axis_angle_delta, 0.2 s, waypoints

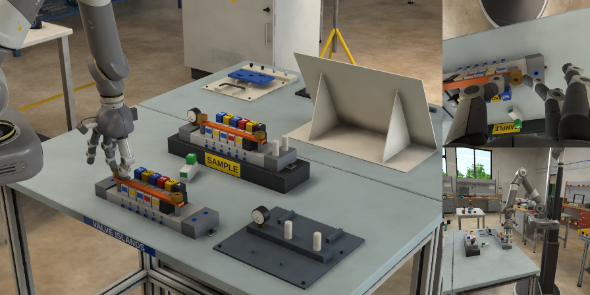R 386 105 97, 0 0 -100, -15 99 0, 22, tips 0 -24 175, 30 99 174, 0 21 177, -30 97 175. Base. Camera -142 -1549 938, 41 81 -42, 89 -46 -2

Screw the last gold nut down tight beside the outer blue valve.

position: -0.1 0.0 0.1; rotation: 0.00 0.00 -1.00 47.8; gripper: 0.7; thumb: 0.0 2.4 -1.0; index: 0.0 -0.4 0.2; middle: 0.0 -3.3 -1.6; ring: 0.0 -0.3 0.2
base: 0.0 0.0 0.0
